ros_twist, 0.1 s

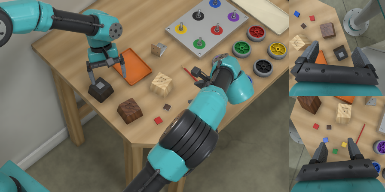R 675 -167 121, -5 64 -77, 94 29 19, 58. L 533 99 160, -26 -42 -87, -75 65 -9, 94. Camera -90 -504 1461, 42 30 -86, 60 -80 1

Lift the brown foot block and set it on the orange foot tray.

right_twist: {linear: {x: 0.052, y: 0.023, z: -0.076}, angular: {x: 0.29, y: 0.23, z: -0.58}}
right_gripper: {position: 0.055}
left_twist: {linear: {x: 0.006, y: -0.086, z: -0.079}, angular: {x: -0.15, y: 0.15, z: 0.40}}
left_gripper: {position: 0.094}
